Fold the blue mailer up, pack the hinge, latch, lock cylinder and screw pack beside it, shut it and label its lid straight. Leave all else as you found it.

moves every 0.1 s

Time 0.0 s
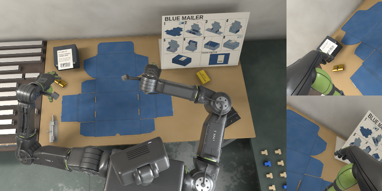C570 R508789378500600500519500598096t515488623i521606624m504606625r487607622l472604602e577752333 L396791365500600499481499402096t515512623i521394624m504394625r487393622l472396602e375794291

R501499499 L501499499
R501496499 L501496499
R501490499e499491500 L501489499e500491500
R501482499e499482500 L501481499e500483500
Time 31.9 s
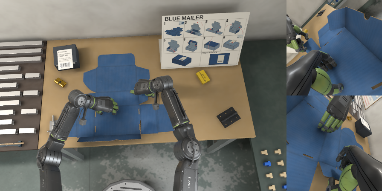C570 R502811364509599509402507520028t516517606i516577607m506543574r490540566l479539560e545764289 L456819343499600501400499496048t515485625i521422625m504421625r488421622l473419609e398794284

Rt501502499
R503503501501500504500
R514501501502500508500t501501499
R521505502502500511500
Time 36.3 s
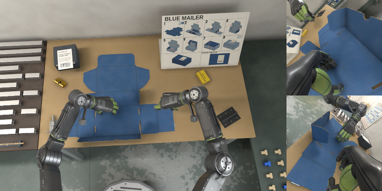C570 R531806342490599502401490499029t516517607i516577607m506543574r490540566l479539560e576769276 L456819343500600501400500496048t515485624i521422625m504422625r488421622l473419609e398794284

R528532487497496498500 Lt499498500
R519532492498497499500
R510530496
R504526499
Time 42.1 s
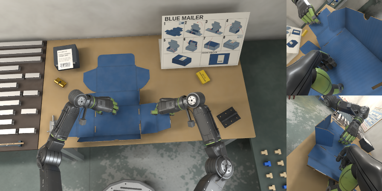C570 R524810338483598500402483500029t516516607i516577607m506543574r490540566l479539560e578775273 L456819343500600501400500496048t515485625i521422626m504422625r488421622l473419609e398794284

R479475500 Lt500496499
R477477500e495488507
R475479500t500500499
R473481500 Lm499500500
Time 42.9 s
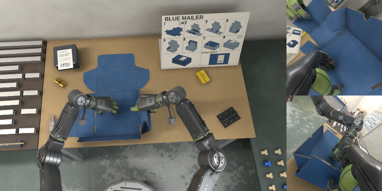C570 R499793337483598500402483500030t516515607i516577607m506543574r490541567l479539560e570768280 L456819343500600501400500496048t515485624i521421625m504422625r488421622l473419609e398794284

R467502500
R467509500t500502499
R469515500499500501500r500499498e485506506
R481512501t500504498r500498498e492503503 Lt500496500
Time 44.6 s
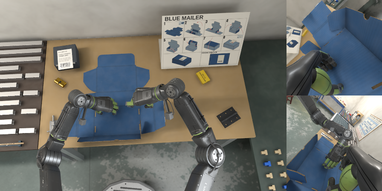C570 R497774337482598500402482499029t516517607i516577607m506543574r490540566l479539560e566758283 L456819343500600501400500496048t515485624i521421625m504422625r488421622l473419609e398794284

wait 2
Rt500499501i500501502m500500501
Rt501496508i500507510m499501511
Rt503487515i502517516m498514534
Rt498478515i505523513m499544547
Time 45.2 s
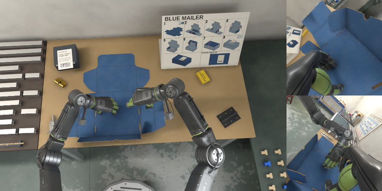C570 R497774337482598500402482499049t518507619i517592622m505550601r490540566l479539560e566758283 L456819343500600501400500496048t515485624i521421625m504422625r488421622l473419609e398794284

Rt498478507i507518505m501557535 Li500497500
Rt498487501m502544514
Rt500493499i503503500m502523501
hold
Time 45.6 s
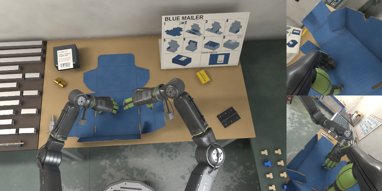C570 R497774337482598500402482499096t516489623i523606624m507604626r490540566l479539560e566758283 L456819343500600501400500496048t515485624i521421625m504422625r488421622l473419609e398794284

hold
R496512504500500498500t499508501i500496501m500495500 L499504498t499500501i500493501m501495501r500496500l500496500
R492523506500499497500t499516502i500488501m500488500e493505503 L497491498499499500500t499501501
R489527506500499497500t500515501m500488500e491506504 L490479499500496498500t500503500i501493500m501495500
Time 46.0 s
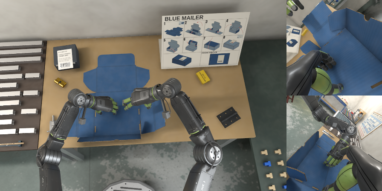C570 R495781340485599499401485499081t515499625i523595627m507597625r490540566l479539560e564760284 L455817344499600500400499495054t514485625i521415626m504418626r488418622l472415609e397794285

R489524504500500497500t500511500i501493499m500488500e491506503 L480472497501492497500t500503500i500500499m500499500
R490524502500499497500t500510500i501493499m500488500 L466477495502486497500t501503499i500503499
R490524503501499497500t500506500i500490500m500488500 L455484495502481496500i500503500
R489526504501500497500t500505500i500489500m500495500 L450489492503477495500
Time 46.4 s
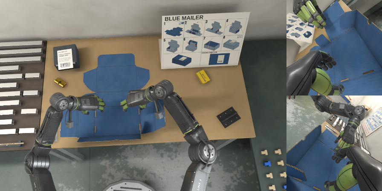C570 R490792341490599499401490497058t515510625i524584626m507582625r490540566l479539560e560763285 L439808342505600504404506471056t515488624i521417625m504417626r488417622l472415609e385794279

R490526505500500496500t500503500i500496500m500495500 L452492487503475495500
R490525504500499497500t500503500i500496500 L464493475503474495500
R491526504501499497500t500503500 L477493464503473495500
R491526504501500497500m500498500 L492493454503474495500
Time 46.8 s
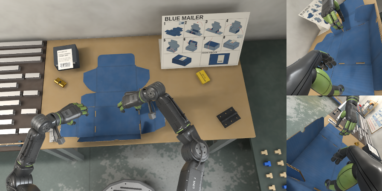C570 R486804344495600499400495497050t515514625i524579626m507579625r490540566l479539560e554767287 L424806330510599512424515436056t515489624i521417625m504417626r488417622l472415609e368797258

R491525504500500497500t500510499i500494499m500495499r500501498l500500498 L503495449502476495500
R491525505500499497500t500501500i500499500m499500500r500501500l499500500 L507501456501480496500
R491524505501499497500i500501500m500502500r500500501l500500501 L507507468501485497500
R495515502 L506514482501491498500
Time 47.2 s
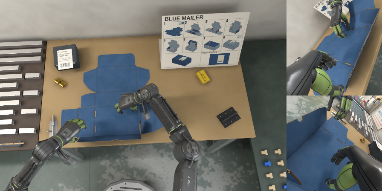C570 R482815346500600499400500495046t515516625i524577626m506578625r490540566l478539560e546770288 L427807314511598518446521419056t515489624i521417625m504417626r488417622l472415609e360800240

R499504500m500501500 L504520493500496499500
L504523500
L504522502
L502513501
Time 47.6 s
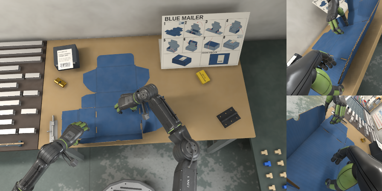C570 R481816346500600500400500495048t515516625i524578626m506579625r490540566l479539560e545771288 L428817314511598517447521418056t515489624i521417625m504417626r488417622l472415609e362804235

L501504499
hold
hold
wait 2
R501498498
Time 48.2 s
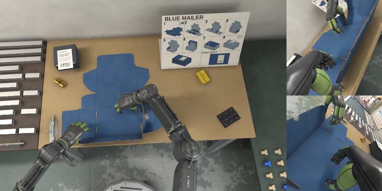C570 R481815346500600500400500496048t515516625i524578626m506579625r490540566l479539560e545771288 L428817314511598518447521418056t515489624i521417625m504417626r488417622l472415609e363804234

R501497497
hold
hold
R501501499 L502498501
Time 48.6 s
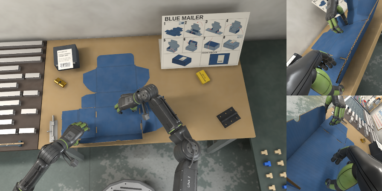C570 R482815346500600500400500496048t515516625i524578626m506579625r490540566l479539560e546771288 L428817314511598518447521418056t515489624i521417625m504417626r488417622l472415609e363804234

R501509499500499500500 L508493507500504500500
R502517500500498500500e495504500 L514489512501508500500
R502517500500498500500 L511491509501506500500
R501513499
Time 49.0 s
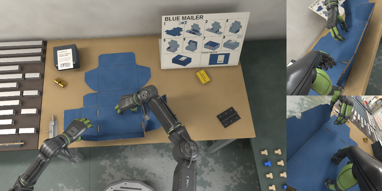C570 R482820346500600500400500493049t516515624i524578626m506579625r490540566l479539560e545772288 L432814318513598517441521422057t515490624i521417625m504417626r488417622l472415609e364804241

R501516498 Lt500499500
R502519499t499501500 L502498501500501500500
R503520499i500501500 L508493510500508499500
Rt499503500 L515487518501516499500t500498501
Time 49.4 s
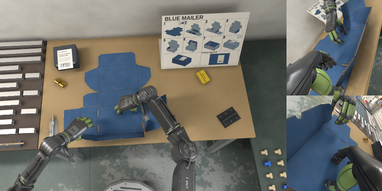C570 R481820346500600501400500493050t515513624i523577625m506578625r490540566l479539560e544772288 L433813318514598517437522425057t515490624i521417625m504417626r488417622l472415609e365803244

Ri500502500 L521485520501519499500
Rt499504500 L525487517501520499500e518500534
L529491512500521499500t501497500
Rt500505500i500500501m500499500r500500499l500500499 L531493508500522500500
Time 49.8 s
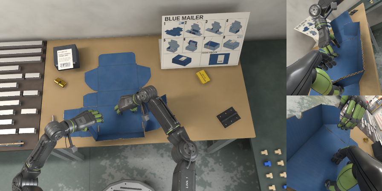C570 R481820346500600501400500493050t515513624i523577625m506578625r490540566l479539560e544772288 L445807325521597512416524452057t514490625i521417625m504417626r488417622l472415609e372802258

Rt500509500i500497500m500497500r500500497l500500498 L531496502500521500500
Rt500510500m500496500l501500497 L531500497500520499500t501497499
Rr500500497 L529504492498516499500t502497499
Rt500509500r500500497l501501497 L527507488495512499500
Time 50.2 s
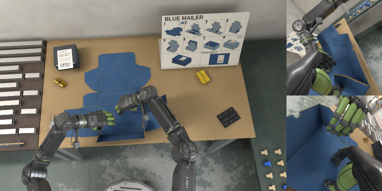C570 R481820346500600500400500493048t516513624i524578625m506575625r490540563l479539557e544772288 L457807323524597505406524475055t514488624i521417625m504417626r488417622l472415609e381802268

Rt500507500i500498500m500501500r500500497 L524510485492508498500
Rt500506500r500500497l500500498 L519511484490505498500
Rt500505500i500499500m500502500r500501499l500500499 L511507489493502498500t502499501
Rt500504500 L503503497497500499500t502500501
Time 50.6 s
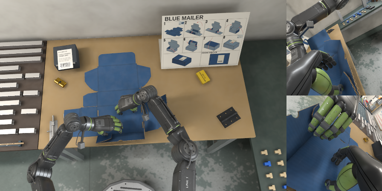C570 R481820346500600500400501493048t516514624i524578625m506576625r490540560l479540554e544772288 L465810316526596492405524481055t515487624i521417625m504417626r488417622l472415609e385805269

Rt499503501i500499501r500501502l500500501 L500501501
Rl500500502
Rt500504500 Lt501502500
Rt500505500i500499500
hold
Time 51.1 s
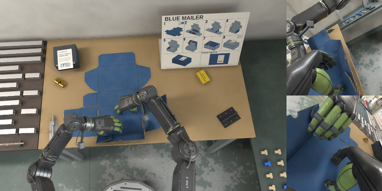C570 R481820346500600500400500493049t516513624i524577625m506577625r490541562l478540556e544772288 L465811316526596492405524480055t515487625i521417625m504417626r488417622l472415609e385805269

Lt501502500
Rr500500499l500500499 L501501502t501502500
Rt500506500 L501502503
Rm500499500
hold
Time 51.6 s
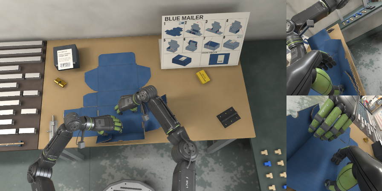C570 R481820346500600500400500493048t516513624i524578625m506576625r490541561l478540555e544772288 L465811317526596492405524480056t516489625i521417625m504417626r488417622l472415609e385805269

Rr500500499 Lt500501500
hold
Rt500505500m500501500 L499496502
L496484506500499500500
Rt499504500r500500501 L495475507501496500500
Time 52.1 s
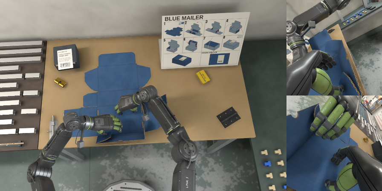C570 R481820346500600500400500493049t516513624i524577625m506576625r490541560l478540555e544772288 L464808317526596492405524480057t515489624i521417625m504417626r488417622l472415609e385804270

Rt500505500 L498472503504488500500
Rt500506500 L502474497507481499500
Rt500507500m500499500r500500499 L505477493509477499500t500499500
Ri499498500l501500499 L506484488508479499500
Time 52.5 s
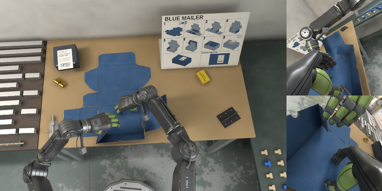C570 R481820346500600500400500493049t516513624i524577625m506576625r490541561l478540555e544772288 L464797317527596508413528459057t515490624i521417625m504417626r488417622l472415609e381802269

L506499478505487499500
L504514473502494500500
Rt500506500 L503523475e495516475
Rt500505500i500499500m500501500 L502524485500499500500e497515477
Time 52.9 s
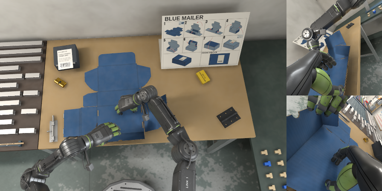C570 R481820346500600500400500493048t515513624i523578625m506576624r490541560l479540554e544772288 L466800307526595517419531449057t515489624i521417625m504417626r488417622l472415609e379806261

Rl500500501 L500518504
Rt500505501r499500501 L499510518
Rt500506501 L499500524
Ri500498501 L499494525
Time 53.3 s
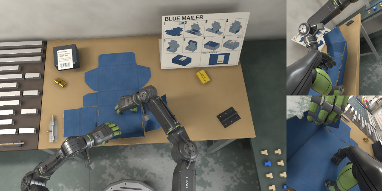C570 R481820346501600501400501493048t515514624i524578625m506576624r490541561l479540555e544772288 L465805311526595517420531449057t516489625i521417625m504417626r488417622l472415609e379808260

Rt500507500m500499500r500501499l500500499 L499492525
R503520499 L499493521t499499500
Rt500506500 L500496512
Rt500505500i500499500m500501500 L500497501
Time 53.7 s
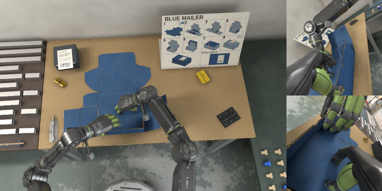C570 R481820346500600500400500493048t515514624i524577625m506575624r490542560l478540554e544772288 L465802319526595517420531449057t516490625i521417625m504417626r488417622l472415609e381805265

Rt500504500l501500501 L499492490t498498500
Rr500499501 L496483485
Rr500499502 L489471488
Rt500506500 L482462496
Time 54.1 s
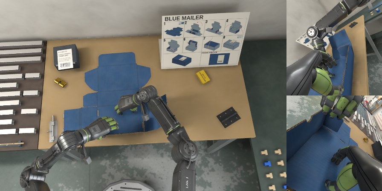C570 R481820346500600500400500493049t515513624i524577625m506577624r490541561l479540555e544772288 L462794313526595517420531449056t514488625i521417625m504417626r488417622l472415609e378802265

Rt500507500i500498500m500499500r500500499 L476460505t500501500
Rl500500499 L478467510
Rr500501498 L488482507
Lt501500500
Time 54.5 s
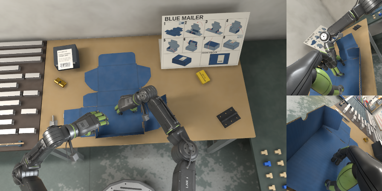C570 R481820346500600500400500493048t515513624i524577625m506576624r490541560l479540555e544772288 L454781315526595517420531449056t514489625i521417625m504417626r488417622l472415609e374794269

hold
Rt500506500i500499500m500501500
hold
Ri500499501r500500501
Rl500500501 L502501502
Ri500498501
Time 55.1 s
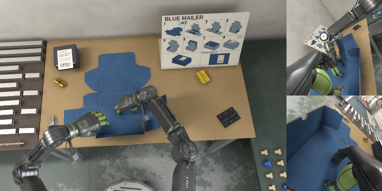C570 R481820346500600500400500493049t516513624i524577625m506576624r490542561l478540555e544772288 L454781315526595517420531449056t515489625i521417625m504417626r488417622l472415609e374794269

hold
Rl501500500 L501500502
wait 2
Lt500502500i500498500m500503499
Lt500508501i498491501m500517491r500509498l501504500
Lt500516500i496483500m501532474r501532483l504526496
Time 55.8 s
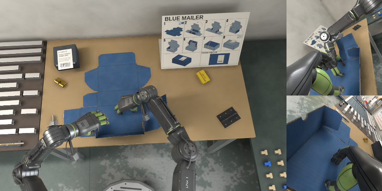C570 R481820346500600500400500493049t516513624i524577625m506576624r490542561l479540555e544772288 L454781316526595517420531449058t515492625i521414626m504424623r488420621l473416609e374794270

Lt500519498i495482498m501533460r502541458l507544477
Lt500515498i496487498m500519462r502528452l505538458
Li498493498m500507480r501510469l502516460
Li498498499m501502493r501501489l500501476
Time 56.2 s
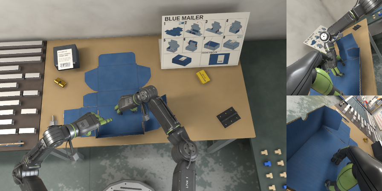C570 R481820346500600500400500493049t516513624i524577625m506576624r490542561l479540555e544772288 L454781316526595517420531449071t515512623i516395624m506456579r490460572l479462570e374794270

Li499500500m501500496l500500493
Li499498499r500499496l501500496
Ri500499500 L500501503t500494501i500504501
L494508514500502502500t500484501i500512501m500500499l500499498
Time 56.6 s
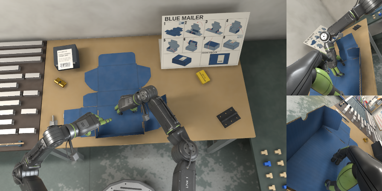C570 R481820346500600500400500493049t516513624i524577625m506576624r490542561l479540555e544772288 L454781316526595517420531449068t515511623i515399625m507456575r490460567l479461560e374794270

Rt500505500 L486518528500504504500t500485499i500511500
Rt500506500 L481523535499505505500t500488494i500507498
L481524536499505506500t500489487i500509488e504501503
Rt500507500i500498500m500499500r500500499l500500499 L481523536500505506500t501489485i501512482e506500506
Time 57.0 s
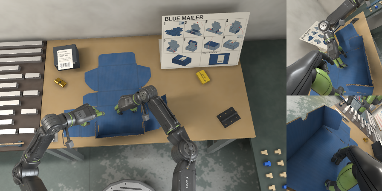C570 R481820346500600500400500493049t516513624i524577625m506576624r490542561l479540555e544772288 L446790329520597514414525455041t515491618i515414622m506456574r490460566l479461560e375794270

Rt500508500 L482523536501505506500t500495491i501509485
Rl500501499 L482523536500504506500t500497495i500502493
Rt500507500r500500499 L481523536500504506500t500497498i500500501r500500499
L481523536501505506500t500499499i499500500
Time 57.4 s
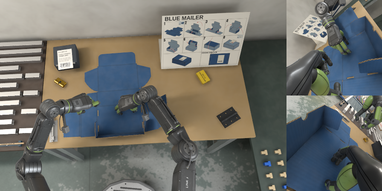C570 R481820346500600500400500493048t516513624i524577625m506575624r490542560l478541554e544772288 L437800344513598513409517461029t516484608i516422608m506456574r490460566l479461560e378793274

Rt500506501m500501501 L482523535500505506500t500499501i501503499
Ri500499501 L484523531500504505500t500500499i500500499
Rr500500501l500499501 L486522527501503504500t500500499
Rt499505500 L490521520501502503500
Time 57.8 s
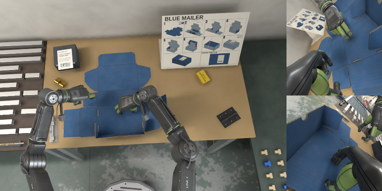C570 R481820346500600500400500493048t516513624i524577625m506576625r490542560l478541554e544772288 L430810358507599513406511468028t516483607i516423608m506456574r490460566l479461560e384790280

Rt499504500r500500502 L494520513500501502500
Rm500502500l501500501 L497520506500501502500
Rt499503500i499500500r500499502l501500502 L500519502
L502516501
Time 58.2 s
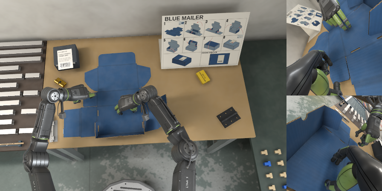C570 R481820346500600500400500493049t516513624i524577625m506576625r490541561l479540555e544772288 L428818361505599513405509469029t516483607i516422608m506456574r490460566l479461560e386791281

Rr500499502 L502513501
Rt500506500i500499500m500499500r500500501 L502511501
Rt500507500r500500499l500500499 L502510501
Rt500508500i500498500r500501498l500500498 L502507501
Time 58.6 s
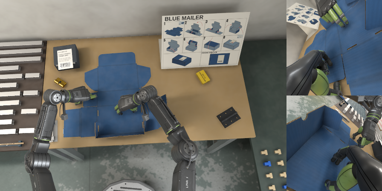C570 R481820346500600500400500493049t516513624i524577625m506577625r490541563l479540557e544772288 L428824361505599513405509469029t516483607i516422608m506456574r490460566l479461560e387793280

Rr500500497
Rr499501498l500501498
Rr499501498
hold
L502502502
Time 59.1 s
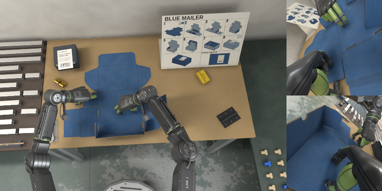C570 R481820346500600501400500493049t516513624i524577625m506577625r490542559l478541554e544772288 L428824361504599513405508469029t516483607i516422608m506456574r490460566l479461560e387793280

L504502503
L506502503
L507502502
L507502502
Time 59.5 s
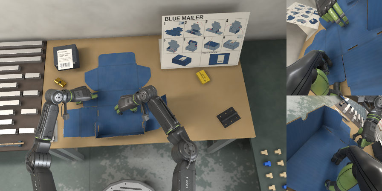C570 R481820346500600501400500493049t516513624i524577625m506577625r490542559l478541554e544772288 L430824361504599513405508469030t516484607i516422608m506456574r490460566l479461560e388793281

L509502502t501500500
Rt500507500 L508500501
L507498501
L507495501499500501500t501497499
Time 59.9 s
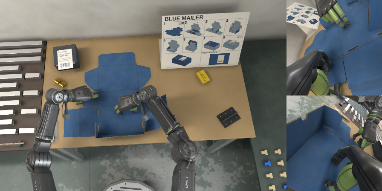C570 R481820346500600500400500493049t516512624i524577625m506576625r490542559l478541554e544772288 L430823362504599513405507469032t515486608i516422608m506456574r490460566l479461560e388792281

L507493501
L508490501499500502500t501496498
L509488501499500503500t502495498
L510487502499500503500t502494497
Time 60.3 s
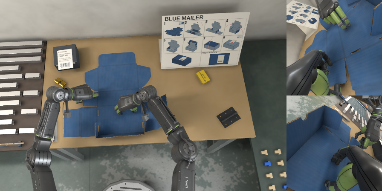C570 R481820346500600500400500493049t516512624i524577625m506576625r490542559l478541554e544772288 L431819362499599511405503469032t515487608i516422608m506456574r490460566l479461560e389790283

L512487502499500503500
L515487501498500503500
L518488501498500504500t501494496
L520490502498500504500t502494496
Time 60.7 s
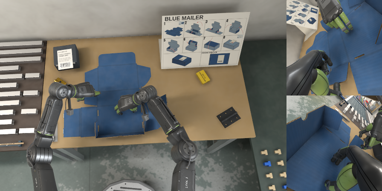C570 R481820346500600501400500493049t516512624i524577625m506576625r490542559l478541554e544772288 L434813362493599510405496469029t516484607i516422608m506456574r490460566l479461560e391786286

L521493502498500504500
L516499502
L510505501
L505509501499500500500t501500499
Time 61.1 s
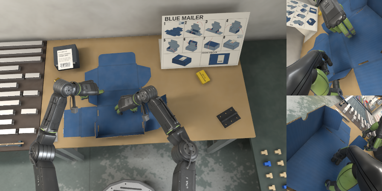C570 R481820346500600501400500494049t515513624i524577625m506576625r490542559l478541554e544772288 L438809362490599508405493469025t516479605i516422608m506456574r490460566l479461560e394783289

Ri500499500 Lt501501500
Lt501502501
Rt500506500r500500501l501499501 Lt501502501
Lt501502500
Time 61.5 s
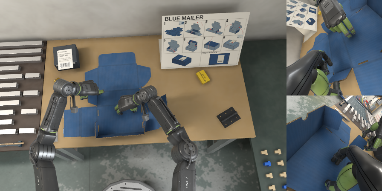C570 R481820346500600501400500494049t515513624i524577624m506576625r490541560l479540554e544772288 L437809362489599508405492469028t516482606i516422608m506456574r490460566l479461560e394783289

Lt501501500
Lt501501500
L503507501500500498500
L493504500501500495500
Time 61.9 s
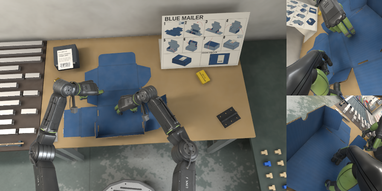C570 R481820346500600501400500493049t515513624i524577624m506576625r490541560l479540555e544772288 L437810362491599508405494469030t516484607i516422608m506456574r490460566l479461560e394783289

L483503499503500491500t502499499
L479506499504500488500
Rt500506500 L481513500504500488500t499500500
L488524501503499489500
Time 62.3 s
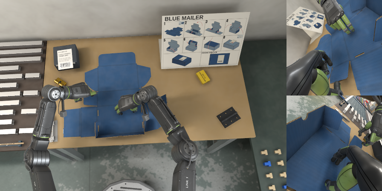C570 R481820346500600501400500493049t516513624i524578624m506576624r490541560l479540555e544772288 L429814362508599514405511470028t517483607i516422608m506456574r490460566l479461560e387789283

L495528502502499492500
L499519502501500496500
Ri500498501r500500499l500500499
Rt500507501
hold
